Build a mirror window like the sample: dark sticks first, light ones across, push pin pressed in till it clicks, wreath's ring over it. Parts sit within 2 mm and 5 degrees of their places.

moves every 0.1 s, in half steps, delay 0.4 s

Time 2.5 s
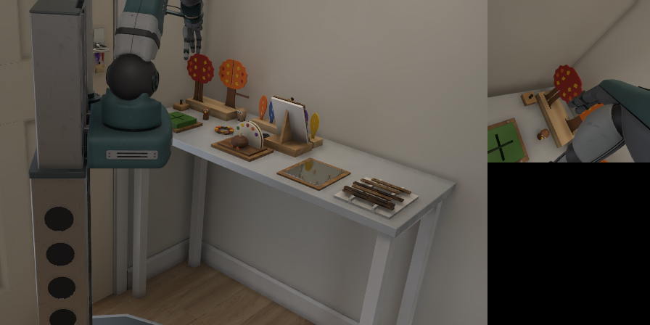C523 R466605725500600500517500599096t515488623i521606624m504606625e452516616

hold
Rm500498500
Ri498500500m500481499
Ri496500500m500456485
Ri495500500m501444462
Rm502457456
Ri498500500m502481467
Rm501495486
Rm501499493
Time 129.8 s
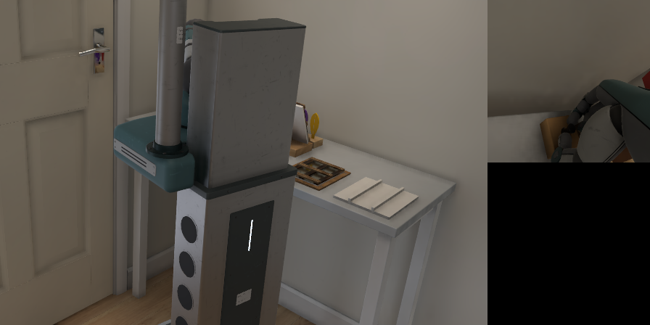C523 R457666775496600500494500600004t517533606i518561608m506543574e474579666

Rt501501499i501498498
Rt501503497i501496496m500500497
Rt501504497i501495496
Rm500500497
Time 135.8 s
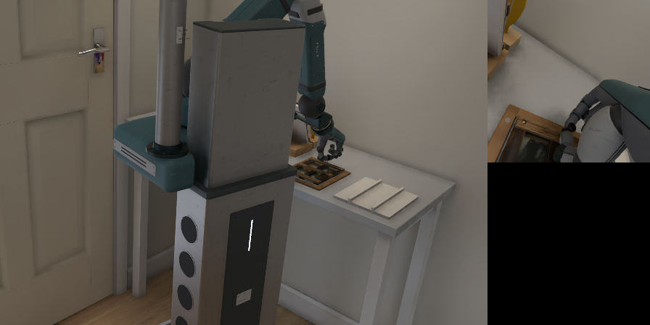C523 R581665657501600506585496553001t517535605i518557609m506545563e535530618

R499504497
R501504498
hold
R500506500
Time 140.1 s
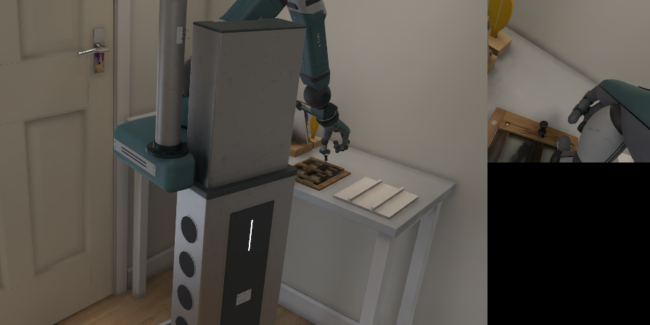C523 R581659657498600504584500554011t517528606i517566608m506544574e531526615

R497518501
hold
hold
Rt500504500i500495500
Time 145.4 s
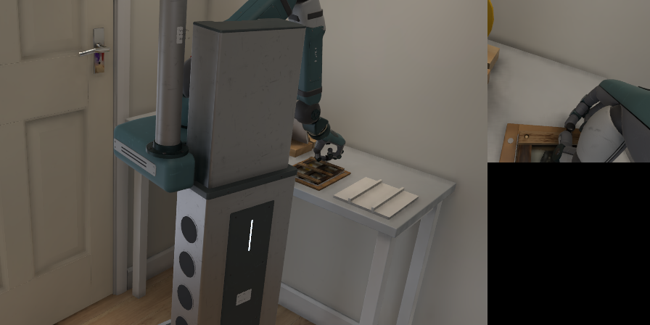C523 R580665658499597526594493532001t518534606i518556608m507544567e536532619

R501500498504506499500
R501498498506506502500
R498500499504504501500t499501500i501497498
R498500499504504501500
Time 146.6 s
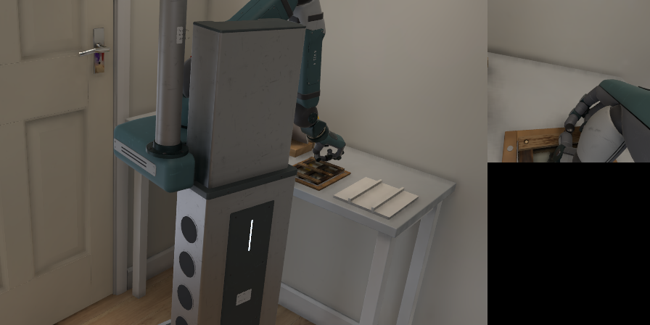C523 R580665658500593536597492521001t517534607i519556608m507544567e537533619

hold
R501500498504504501500
R500500500504504499500
R500498500506504500500
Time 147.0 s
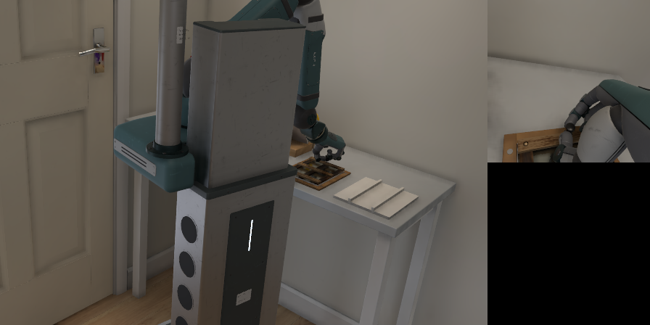C523 R580665658501592538598492518001t517534606i519556608m507544567e538534619

R500498500506504502500
R501500498504504501500
R501500498504504501500
R501500498506504500500
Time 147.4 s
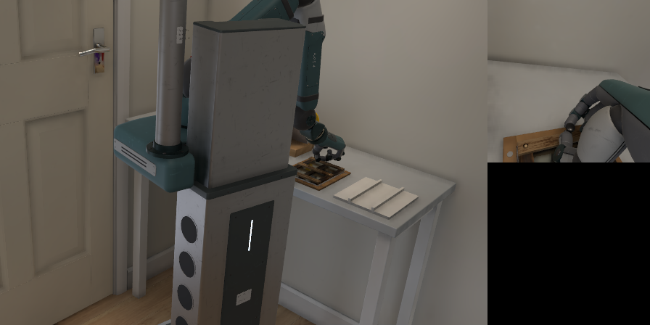C523 R580665658501591541598491515001t517534606i519556608m507544567e538534619

R500498500506504500500
R500500500504504501500
R500500500504504501500
R501500498506504502500
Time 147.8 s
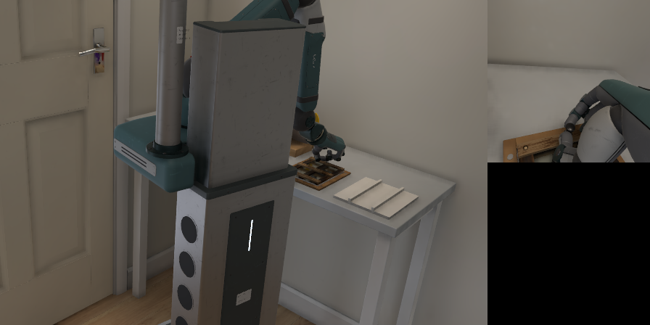C523 R580665658502590544599492512001t517534606i519556608m507544567e538535619

R501500498506504500500
R499500497504504499500
R498500499504504501500
R500500500504504501500
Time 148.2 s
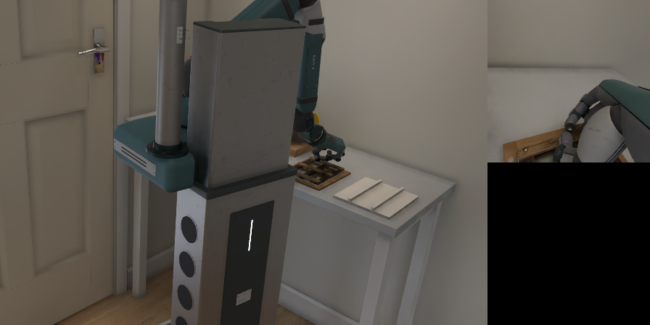C523 R580665658503588547599492509001t517534606i519556608m507544567e539535619

R500500500
hold
hold
R500498500496500507500
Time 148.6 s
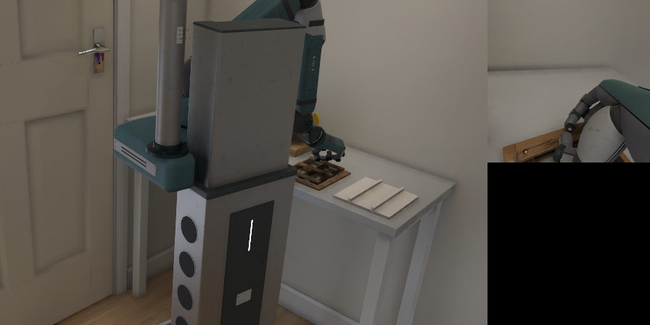C523 R580665658504587550600492506001t517534606i519556608m507544567e539536620

R502498501492500512500
Rt501502499
R500498500497500503500
R500500500
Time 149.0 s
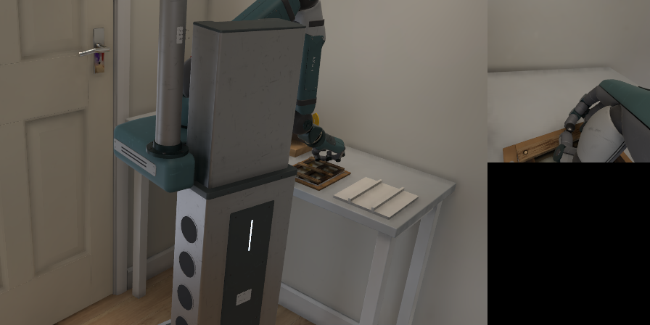C523 R580665658501587548600495505001t517534607i519556608m507544567e539535619

R502502501
R499502502
hold
R498502499500500500500
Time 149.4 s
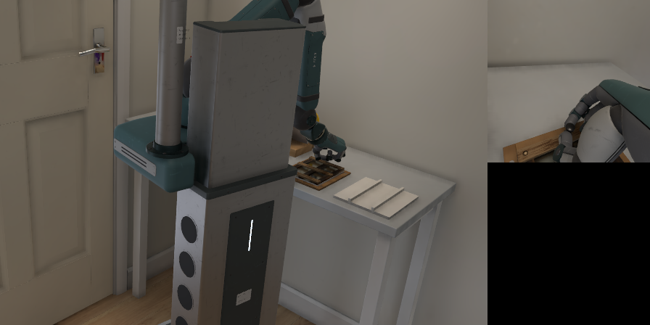C523 R580664658499588547600498506001t518534607i519556608m507544567e538534619

hold
hold
R501500498
hold
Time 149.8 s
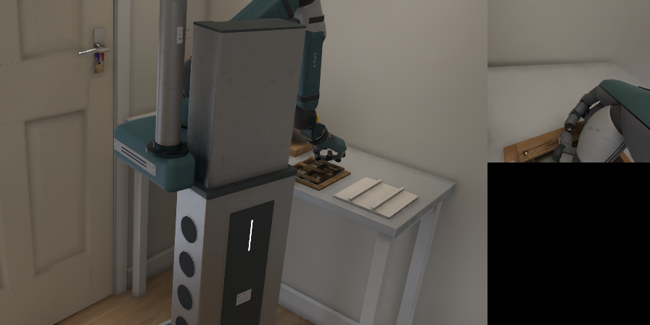C523 R580665658499588547600498506001t518534607i519556608m507544567e538534619

R500500500
R499502502
R499504502
R500506500
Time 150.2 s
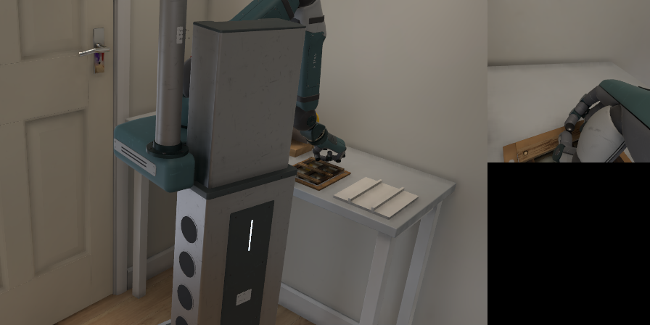C523 R580665658499588547600498506001t518534607i519556608m507544567e538534619

hold
R500504500t500503498i500496498m500501498
hold
Rt500504498i501495498m500501498
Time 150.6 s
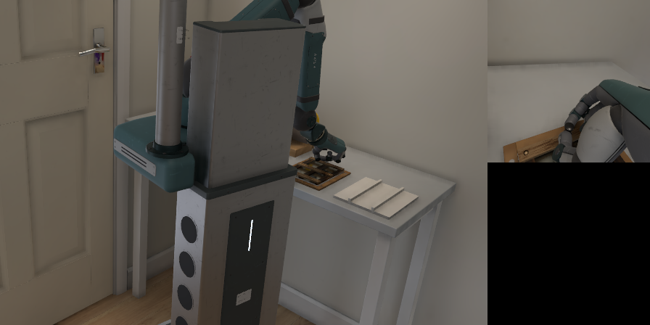C523 R580665658499588547600498506001t518534606i519556608m507544567e539535619

Rm500500498
hold
hold
R500500500t500502499i500498499
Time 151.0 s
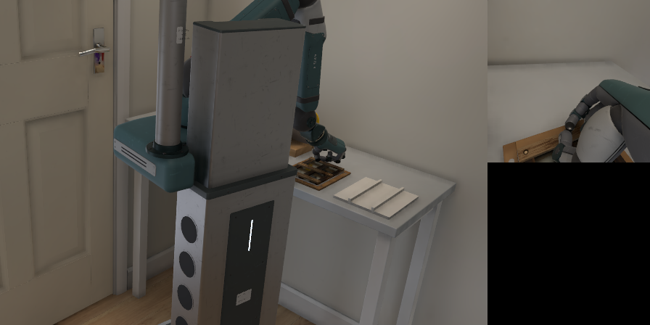C523 R580666658499588547600498506001t518534606i519556608m507545564e539535619

Rt499500500i499500500m500500501
Rt500498500i500502500
Rt500495500i500504500
R500500500t500492501i500510500m500500503
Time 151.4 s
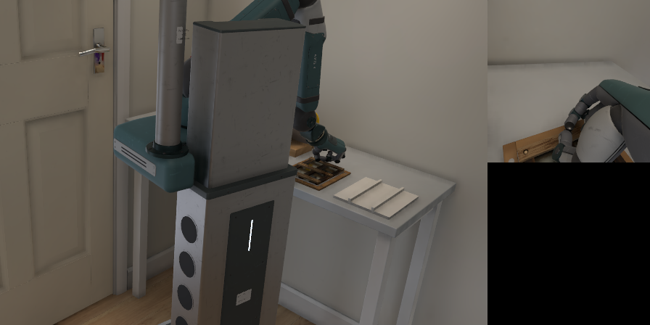C523 R580666658499588547600498506001t518534606i519556608m507545563e539535619

R500498500t500495501i499508500m500499506
R503492499492492497500m500499507
R505486497481482494500t499501500m500500506
R506478496471470492500m500500504
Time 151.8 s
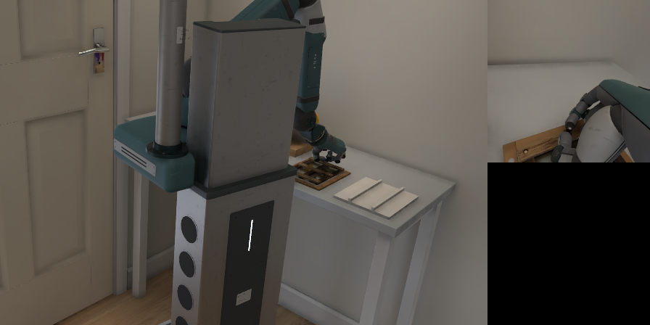C523 R580666658499588547600498506007t518530606i519560608m507545565e539535619

R506472494463462490500m500500503
R509470492461458491500
R509472492461458491500
R506476494469464492500
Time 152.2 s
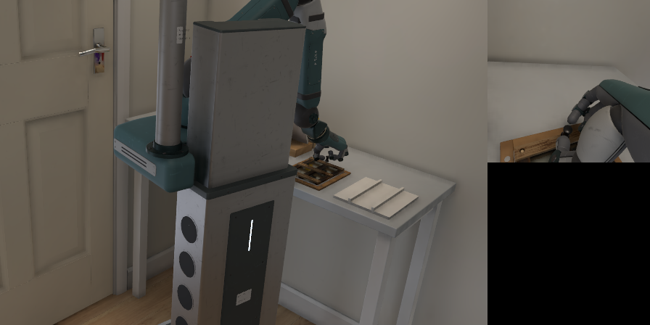C523 R581663657497593536598496518011t517528607i518566608m507544572e536531617

R504482495477472494500
R501490496486484498500
hold
R500500500
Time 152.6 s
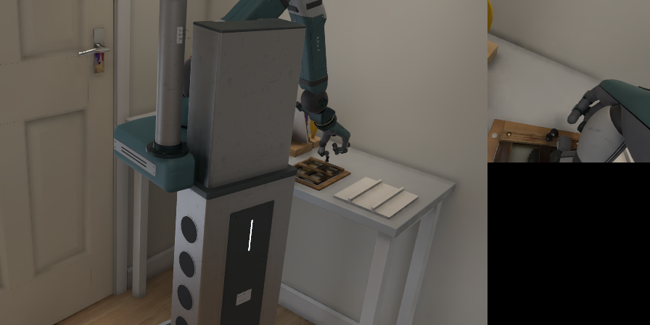C523 R583658654497600509589498545011t517528607i518566608m507544574e532525614

hold
R499502502t500505500i500495500
R496506507500498500500
R492512512i500495500
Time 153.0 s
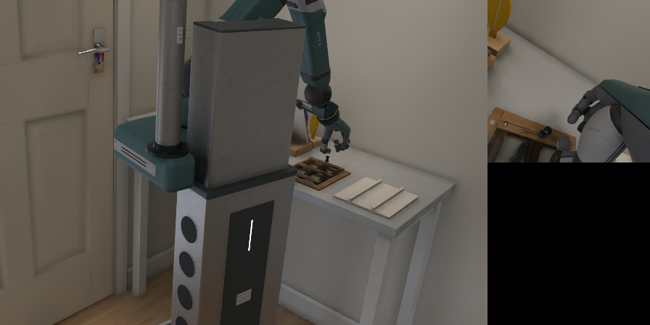C523 R583657654498600503586500552011t517528607i518565608m507544574e531524613

R489514515500496500500i500495500
R491514516500496500500t500501500i500495500
R494508511t501502500i501495500
R497504503t501503500i501495500
R499504502t500503500i501495500
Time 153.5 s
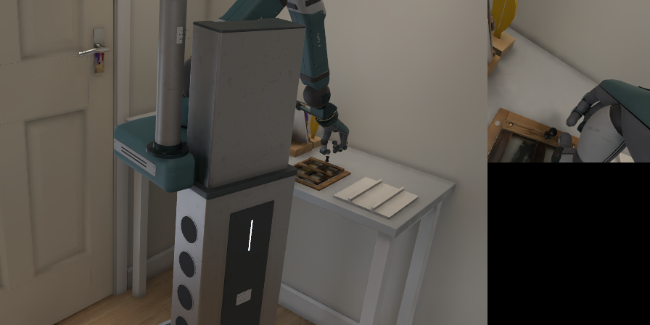C523 R582659656498600503585500553003t517533607i518560608m507544574e531526615

R500508500t500503500i501495500
R500512500t500503500
R500512500t500503500
R498512499t500504500
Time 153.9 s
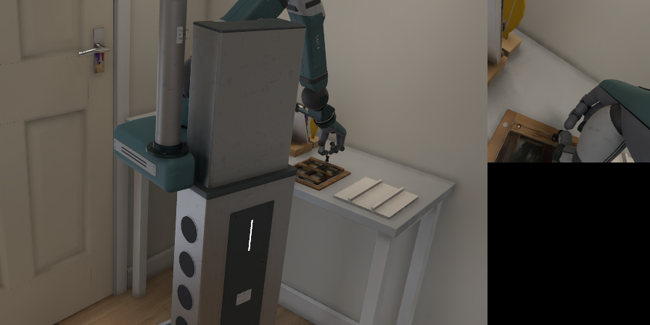C523 R581660657498600503584500554000t518536607i519553608m507544574e532527616

R498516499t500504500
R498520499t500504500i499500500
R498524499t500503498i500495497
R499526497t502515490i503485489m500500498
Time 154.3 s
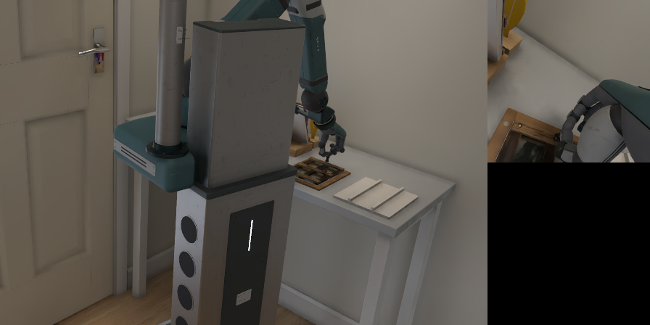C523 R581661657498600503584500554000t518539606i520551608m507544574e533528617

R499524497t505524481i506477480m500500497
R497520497t505527478i506475478m500500497
R496518499t505527479m500500497
R496508499m500500497
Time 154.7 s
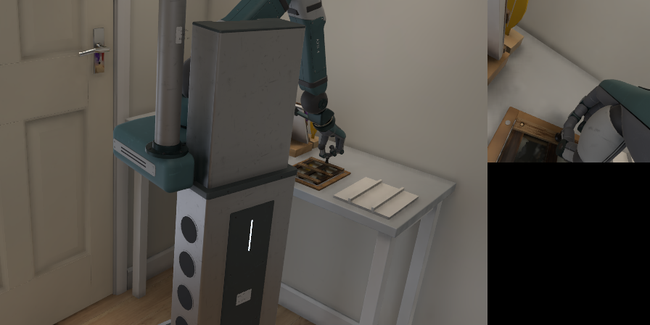C523 R581663657498600504584500554000t517540605i520551606m507544574e534529618

R499498497m500500497
R499486496m500500497
R503476492500502500500
R509470484500504500500t504519485i504483485m499500500
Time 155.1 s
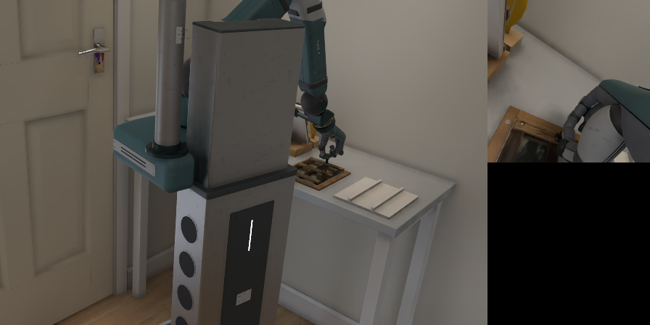C523 R581663657498600503584500554000t517541605i520551606m507544569e534529618

R513474479500506500500t501503496i500500496m500500502
R509482484t500489501i498514500m500500502
Rt500486503i498515501m500498504
Rm500499504
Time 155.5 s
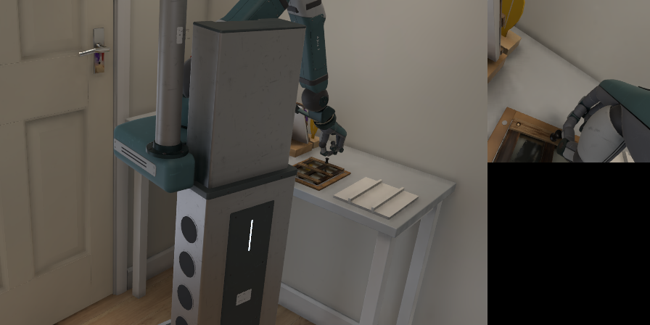C523 R582658655498600503585500553000t517541606i520550607m506544567e532526615

Rt500494500
Rm500501503
hold
R500498500
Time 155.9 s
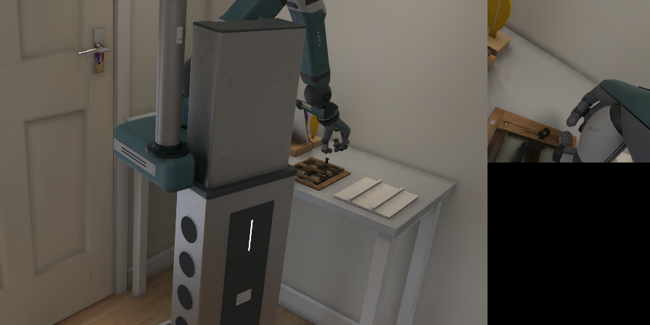C523 R583657654498600503586500552008t517530608i518564607m506542571e531524613

R495482503502502501500
R487464506504502501500
R477440511506502502500
R472424514507504504500
R464412513507504504500
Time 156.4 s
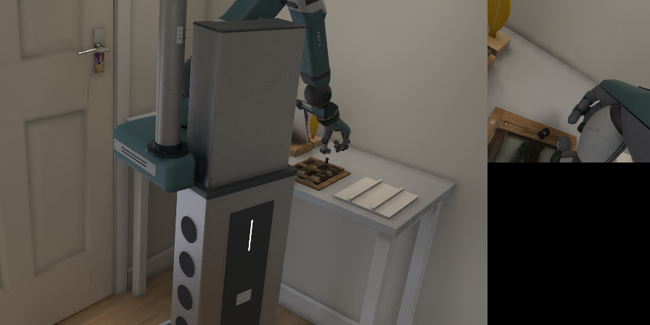C523 R583656654498600504586500551011t517528606i518566608m506543574e530524613

R456410511509504505500
R453414508509504505500
R454424504507504504500
R461438504505504504500
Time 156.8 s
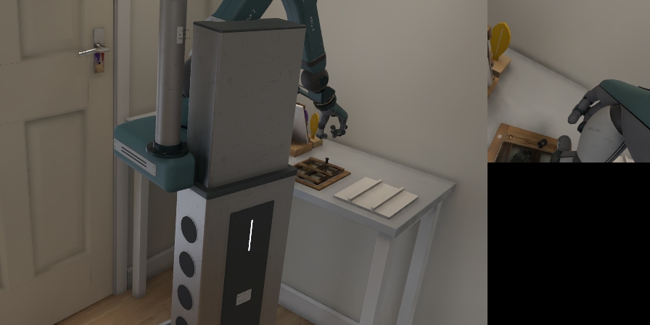C523 R577641656496600508587500549011t517528606i518566608m506543574e518514607

R470456503505502504500
R485478501
R493494502499500502500
R499500502
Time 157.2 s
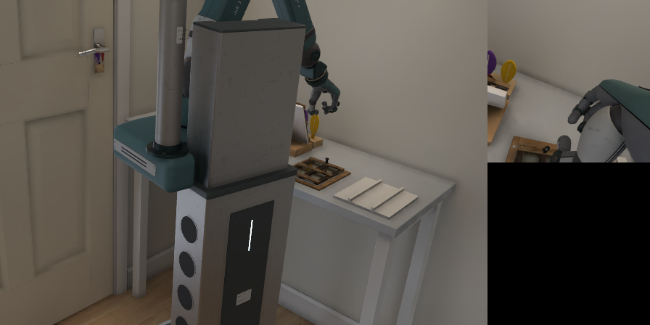C523 R568625657494599514588499547011t517528606i518566608m506543574e504507598

hold
R500500500 B501500500
B507500503
B519500509
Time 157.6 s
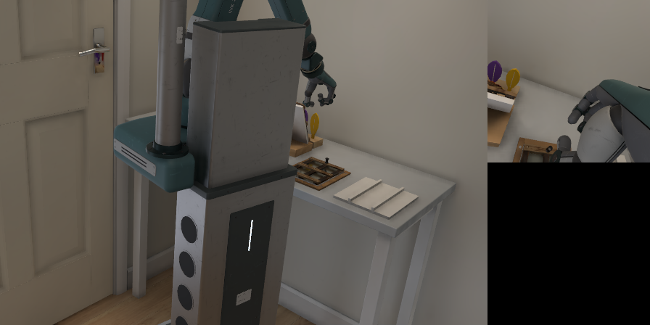C523 R566622657492599515589500546011t517528606i518566608m506543574e501506595

B533500516
B546501522
B555501526
B562502529
